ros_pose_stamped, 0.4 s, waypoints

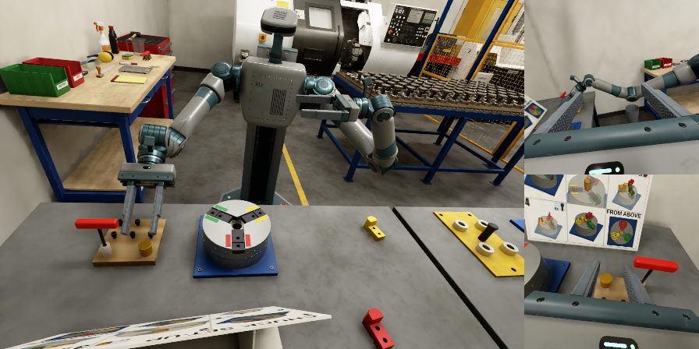R 929 -241 96, 85 18 -50, 21 -98 0, 51. L 512 118 313, 10 -99 -7, -100 -10 1, 128. Base. Camera 1323 33 567, -83 -1 -56, -9 99 12
right_pose: {position: {x: 0.9293, y: -0.2409, z: 0.0964}, orientation: {x: -0.861, y: -0.092, z: -0.497, w: 0.052}}
right_gripper: {position: 0.0505}
left_pose: {position: {x: 0.5122, y: 0.1181, z: 0.3134}, orientation: {x: 0.545, y: -0.488, z: 0.501, w: 0.462}}
left_gripper: {position: 0.1280}
base: {forward: 0.0000, left: 0.0000, turn_left: 0.000}

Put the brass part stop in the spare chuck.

right_pose: {position: {x: 0.9316, y: -0.2332, z: 0.0582}, orientation: {x: -0.862, y: -0.089, z: -0.497, w: 0.051}}
left_pose: {position: {x: 0.5123, y: 0.1179, z: 0.3133}, orientation: {x: 0.545, y: -0.488, z: 0.502, w: 0.462}}
base: {forward: -0.0001, left: 0.0000, turn_left: 0.000}
